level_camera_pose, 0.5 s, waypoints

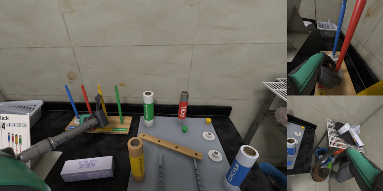R 436 230 76, 0 100 0, 60 0 80, 11, tips 14 28 124, 15 65 125, 7 44 74, -10 41 66, -22 39 60. L -309 524 596, -3 70 71, 100 0 5, 23, tips 15 -20 124, 15 -73 125, 7 -43 74, -10 -40 66, -21 -39 60. Base. Head 29 28. Camera 1361, -2 54 84, 100 4 0
R609557269500600500560500580011t500500500i500500500m500500500r500500500l500500500 L423631399497570571600500505023t500500500i500500500m500500500r500500500l500500500 B500500500 E500500

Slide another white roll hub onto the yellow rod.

Rt499500500i500500501r500500499 L423590393497570572600499505023
